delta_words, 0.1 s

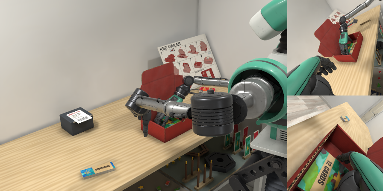R 105 807 1411, -8 99 8, -76 -1 -65, 96, tips 15 -21 118, 21 113 121, 4 115 120, -13 115 117, -27 109 99. L -10 628 1087, 1 98 20, -7 20 -98, 70, tips 15 -5 125, 21 -89 125, 4 -89 125, -12 -90 122, -28 -91 108. Base. Camera 1644, -1 42 91, 100 3 0

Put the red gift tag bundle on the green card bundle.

R up 7t501499500i500504497m500501500r500500500l499503498 L right 0 close 1t500500500i500501500m500499500r500500500l500500500 B500500500
